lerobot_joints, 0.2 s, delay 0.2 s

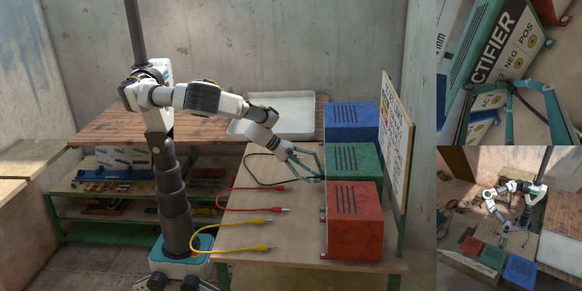R joints 103 35 -126 106 -149 53 101, 685 -141 57, 77 3 -64, -64 -3 -77, 19, tips 0 -13 197, 16 9 200, -14 9 200. Torso joints 391. Base. Camera 723 -1508 867, -26 86 -43, 96 24 -11
{"j1.pos": 103.4, "j2.pos": 35.5, "j3.pos": -125.7, "j4.pos": 106.4, "j5.pos": -148.6, "j6.pos": 53.1, "j7.pos": 100.6, "grip.pos": 11, "thumb_x.pos": 0.0, "thumb_y.pos": -12.6, "thumb_z.pos": 197.0, "index_x.pos": 15.8, "index_y.pos": 9.4, "index_z.pos": 199.8, "middle_x.pos": -14.4, "middle_y.pos": 8.7, "middle_z.pos": 199.6, "t1.pos": 391.3, "forward.pos": 0.0, "left.pos": 0.0, "turn_left.pos": 0.0}

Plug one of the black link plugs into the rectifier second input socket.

{"j1.pos": 105.0, "j2.pos": 36.0, "j3.pos": -124.8, "j4.pos": 109.8, "j5.pos": -146.5, "j6.pos": 56.8, "j7.pos": 101.1, "grip.pos": 20, "thumb_x.pos": 0.0, "thumb_y.pos": -23.4, "thumb_z.pos": 198.6, "index_x.pos": 21.7, "index_y.pos": 13.0, "index_z.pos": 199.2, "middle_x.pos": -21.4, "middle_y.pos": 12.6, "middle_z.pos": 199.0, "t1.pos": 391.3, "forward.pos": -0.1, "left.pos": 0.0, "turn_left.pos": 0.0}
